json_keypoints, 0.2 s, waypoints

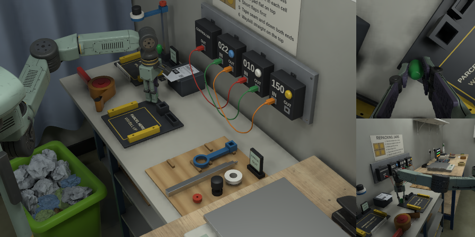R 820 -23 47, 0 0 -100, -97 -23 0, 24. Camera -363 -1208 1165, 60 54 -60, 64 -77 -6
{"arm": {"points": [819.4, -23.2, 166.6, 841.1, -18.3, 46.7, 798.5, -28.3, 46.6]}}

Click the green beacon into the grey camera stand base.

{"arm": {"points": [819.5, -23.1, 161.3, 836.7, -19.4, 41.3, 803.1, -27.2, 41.2]}}
